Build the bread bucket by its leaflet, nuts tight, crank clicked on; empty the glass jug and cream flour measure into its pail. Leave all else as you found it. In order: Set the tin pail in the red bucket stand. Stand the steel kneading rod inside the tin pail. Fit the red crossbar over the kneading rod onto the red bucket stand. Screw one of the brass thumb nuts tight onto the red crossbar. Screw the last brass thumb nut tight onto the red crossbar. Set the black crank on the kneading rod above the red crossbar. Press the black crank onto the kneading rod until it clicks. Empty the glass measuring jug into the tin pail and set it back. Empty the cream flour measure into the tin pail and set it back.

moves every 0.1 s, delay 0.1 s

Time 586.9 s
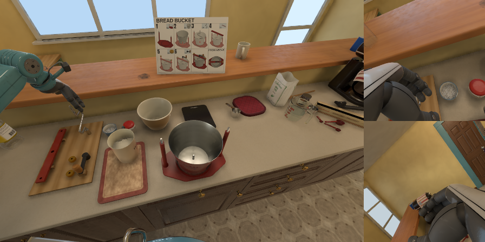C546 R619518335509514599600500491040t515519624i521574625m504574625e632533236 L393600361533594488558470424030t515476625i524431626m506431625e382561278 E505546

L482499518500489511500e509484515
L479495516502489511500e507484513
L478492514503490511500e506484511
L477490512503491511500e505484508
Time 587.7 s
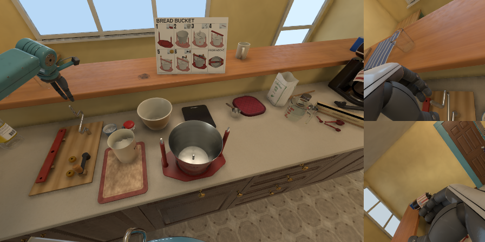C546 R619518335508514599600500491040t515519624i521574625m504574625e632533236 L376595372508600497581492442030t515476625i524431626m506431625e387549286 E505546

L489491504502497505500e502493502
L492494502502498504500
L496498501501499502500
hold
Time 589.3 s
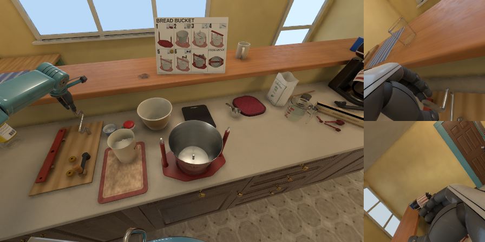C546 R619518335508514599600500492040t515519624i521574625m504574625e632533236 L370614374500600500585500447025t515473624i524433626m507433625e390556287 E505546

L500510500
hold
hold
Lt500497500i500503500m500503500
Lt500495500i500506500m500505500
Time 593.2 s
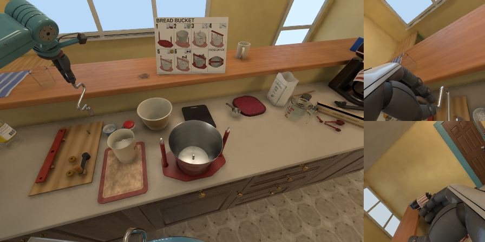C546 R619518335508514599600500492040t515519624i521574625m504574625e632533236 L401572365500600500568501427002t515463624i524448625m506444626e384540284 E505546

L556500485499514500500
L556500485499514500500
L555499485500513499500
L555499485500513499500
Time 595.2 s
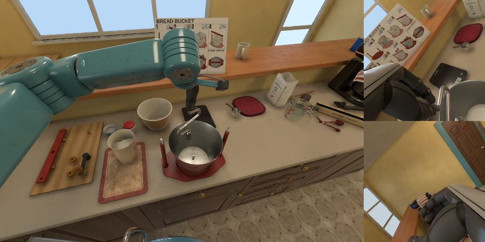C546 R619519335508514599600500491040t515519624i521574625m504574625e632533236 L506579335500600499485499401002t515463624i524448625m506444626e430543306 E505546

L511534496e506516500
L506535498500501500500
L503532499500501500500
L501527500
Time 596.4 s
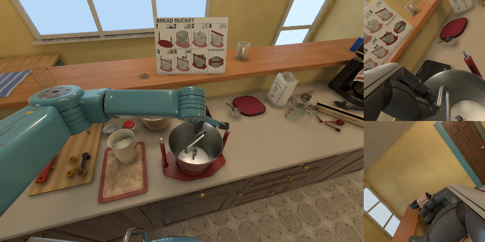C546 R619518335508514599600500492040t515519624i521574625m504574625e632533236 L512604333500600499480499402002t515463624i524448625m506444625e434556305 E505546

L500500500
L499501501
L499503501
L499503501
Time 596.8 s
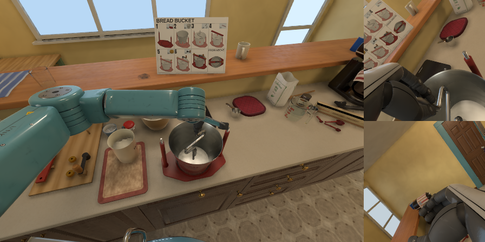C546 R619518335508514599600500492040t515519624i521574625m504574625e632533236 L512605334500600499480499402002t515463624i524448625m506444625e433556305 E505546

L499503501
L499502502
L499502501
L500502501
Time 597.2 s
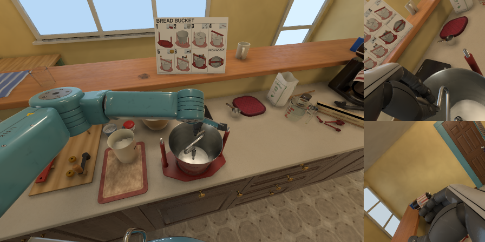C546 R619518335508514599600500492040t515519624i521574625m504574625e632533236 L512606334500600499480499402002t515463624i524448625m506444625e433557305 E505546

L500502500
L500502500
L500502500
L500502500
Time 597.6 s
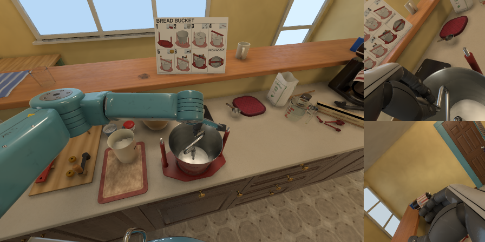C546 R619518335508514599600500492040t515519624i521574625m504574625e632533236 L512608334500600499480499402002t515463624i524448625m506444625e433558305 E505546

L500503500
L500504500
L500504500
L500503500
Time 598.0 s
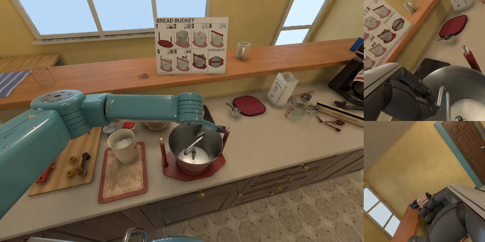C546 R619518335508514599600500492040t515519624i521574625m504574625e632533236 L512609335500600499480499402002t515463624i524448625m506444625e433559304 E505546

hold
L500500500
hold
hold
L501503499
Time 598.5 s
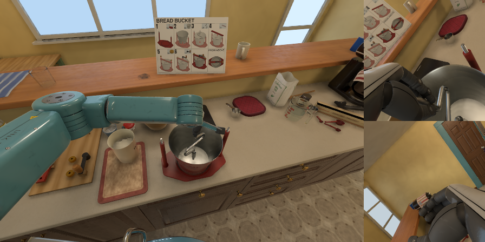C546 R619518335508514599600500492040t515519624i521574625m504574625e632533236 L512610335500600499480499402002t515463624i524448625m506444625e433559304 E505546

L501507498e501501500
L501510498e501502500
L501510498t499490497m500506497
L501510498
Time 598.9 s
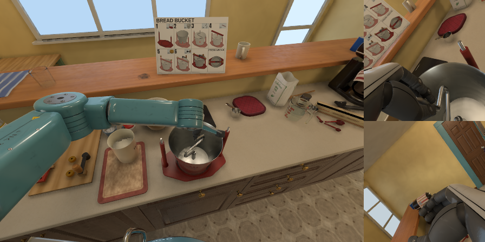C546 R619517335508514599600500492040t515519624i521574625m504574625e632533236 L512614334500600499480499402002t515463624i524448625m506444625e434560304 E505546

L500508498
L500505499
L500501499
hold
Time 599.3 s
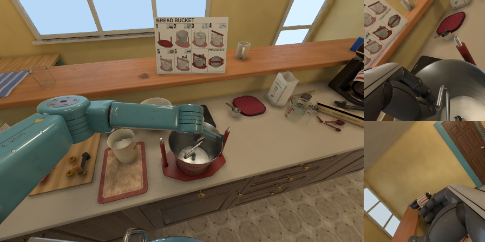C546 R619517335508514599600500492040t515519624i521574625m504574625e632533236 L512616334500600500480500402002t515463624i524448625m506444626e434562304 E505546

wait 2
L500501500t500495499i500501500m500503499
Lt500499500i500501500m500501500
L500500500t500501500i500499500m500499500
Lt500502500i500498500m500498500
Lt500502500i500497500m500497500
Lt500503500i500496500m500497500
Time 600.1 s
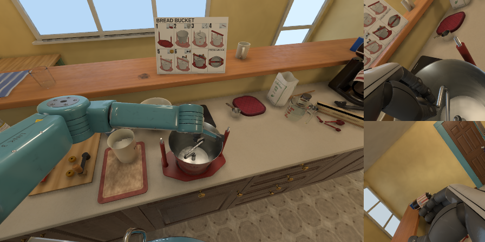C546 R619517335508514599600500492040t515519624i521574625m504574625e632533236 L512616333500600499480499402006t515465625i524446625m506442626e434562304 E505546

Lt500508499i501487500m500491499
Lt500510500i500486500m500490500
Lm500492500
Lm500496500
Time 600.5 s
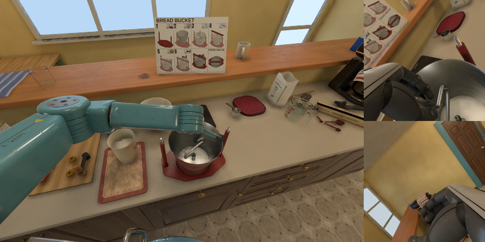C546 R619517335508514599600500492040t515519624i521574625m504574625e632533236 L512616333500600499480499402021t515471624i525436625m506435625e434562304 E505546

hold
hold
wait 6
L500490500
L500479500
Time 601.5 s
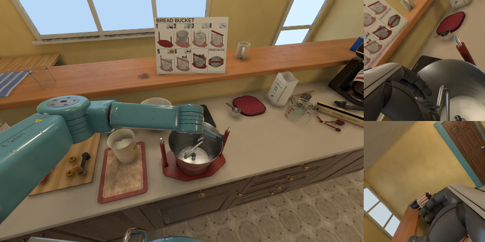C546 R619517335508514599600500492040t515519624i521574625m504574625e632533236 L512616333500600499480499402030t515476625i524431625m506431625e434562304 E505546

L498467500
L494462500500497500500t501501500i500498500m500499500e496478504
L477469501500490500500t501507500i500493500m500493500
L458481502500482500500t500512500i500488500m500488500
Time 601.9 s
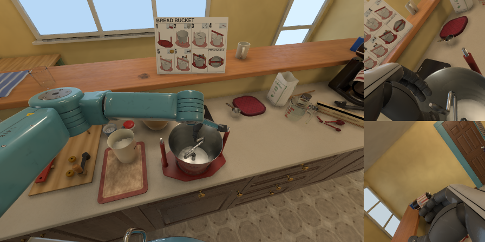C546 R619518335508514599600500492040t515519624i521574625m504574625e632533236 L510603333500600500483500402031t515476625i524430625m506430625e431554305 E505546

L444493503500477500500m500489500
L438498504500474501500e465498493
L436500503499473501500
L436500503499473501500
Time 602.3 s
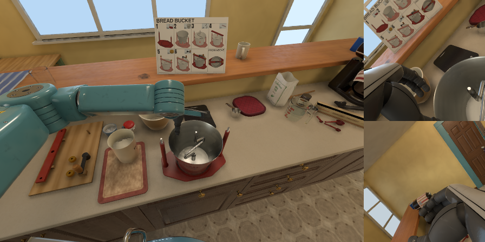C546 R619518335508514599600500492040t515519624i521574625m504574625e632533236 L487599335501600500516500401053t515487625i524419625m507418625e416554302 E505546

L435501503500473501500
L435501503500473501500e464493485
L435501503500473501500e464483484
L436500503500473501500e467480483
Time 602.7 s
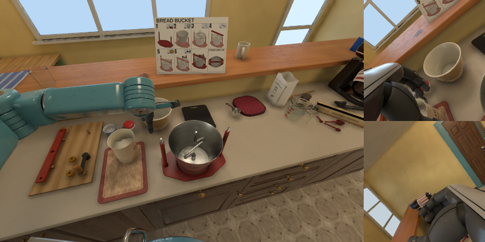C546 R619517335508514599600500492040t515519624i521574625m504574625e632533236 L464599336501600500548500412054t515488625i524419625m507418625e404553298 E505546

L436500503500473500500e470486481
L436500503500473500500
L436500503499473501500
L436500503499473501500
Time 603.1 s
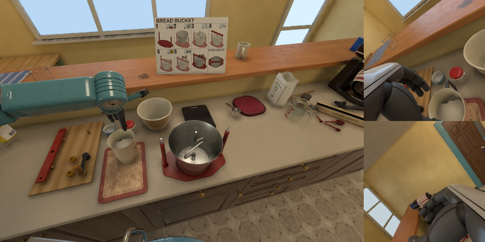C546 R619518335508514599600500492040t515519624i521574625m504574625e632533236 L434599337501600500581500441054t515488625i524419625m507418625e388548287 E505546

L437502503500474501500
L437504502500476501500e481498480
L437508503500479500500e483496481
L438512503500482500500
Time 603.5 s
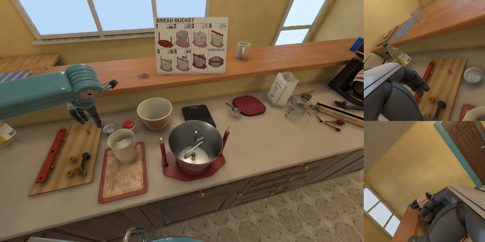C546 R619518335508514599600500492040t515519624i521574625m504574625e632533236 L410600338500600500595500470054t515488625i524419625m507418625e381548281 E505546

L439516503501485501500
L439519503501487501500
L439520503500488501500
L439520503500488500500
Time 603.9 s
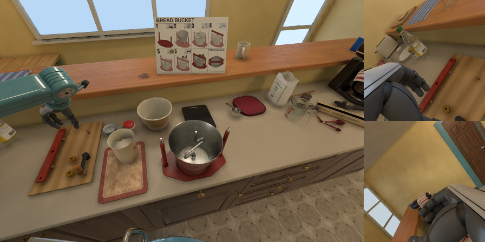C546 R619517335508514599600500492040t515519624i521574625m504574625e632533236 L381607340500600500600500495054t515488625i524419625m507418625e375549273 E505546

L440519503501488500500
L441519503501488501500
L444518503500489501500
L450517503500490501500
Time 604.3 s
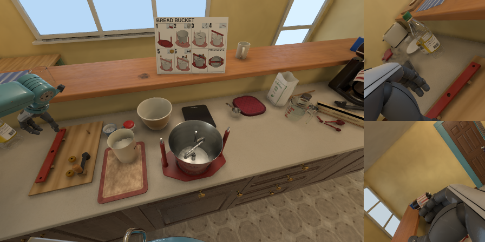C546 R619517335508514599600500492040t515519624i521574625m504574625e632533236 L359614341501600500599499511054t515488625i524419625m507418625e375551272 E505546

L463512502501493501500
L475509502501496501500
L488504502501498501500
hold
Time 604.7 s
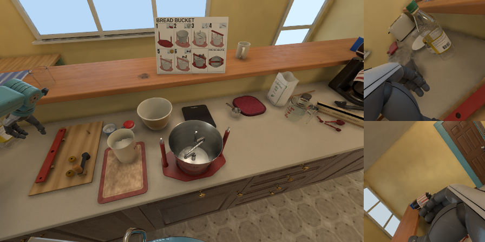C546 R619517335508514599600500492040t515519624i521574625m504574625e632533236 L342620341501600500598500522054t515488625i524419625m507418625e379554276 E505546

hold
hold
hold
R500503500e501507501 L500503500
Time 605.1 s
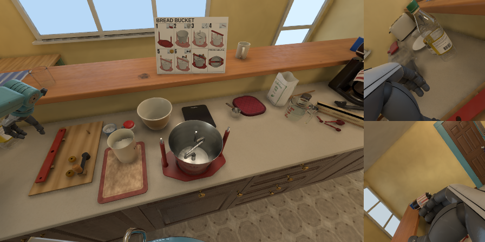C546 R619517335508514599600500492040t515519624i521574625m504574625e632533236 L341620341500600500597500523054t515488625i524419625m507418625e379554277 E505546

R500510501e500521505 L500510500e501519499
R500519501e500534508 L501519501e502535498
R500524501e500542508 L500525500e503542498
R500523501e500540508 L500523500e503538498
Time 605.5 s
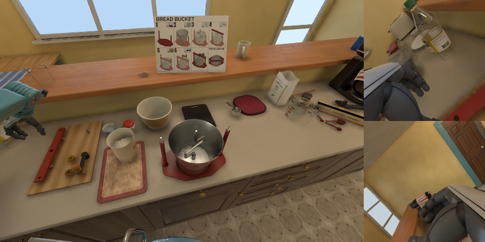C546 R619519335508514599600500492040t515519624i521574625m504574625e632538238 L341622341500600500597500523054t515488625i524419625m507418625e380559276 E505546

R501518500e499534507 L500518500e502531499
R500514499e498536510 L500514500500500500500e501530499
R500508499e495539515 L500509500e501529498
Re496528512 L500504500e502519499
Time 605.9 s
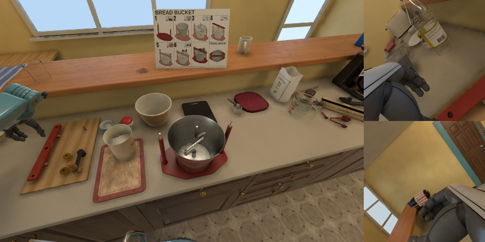C546 R619519333508514599600500492040t515519624i521574625m504574625e631549241 L341621339500600500597500523054t515488625i524419625m507418625e381567273 E505546

hold
hold
hold
R500501500
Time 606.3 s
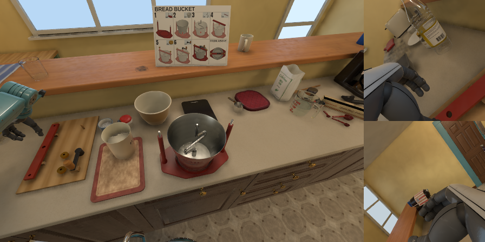C546 R619517333508514599600500492040t515519624i521574625m504574625e630550242 L341620339500600500597500523054t515488625i524419625m507418625e381568273 E505546

L500503500t501496500i500504500m500504500
L499509500t501493499i499503500m500503499
L499517500t500498500i500501500m500501500
L499525500t500497500i500501500m500502500
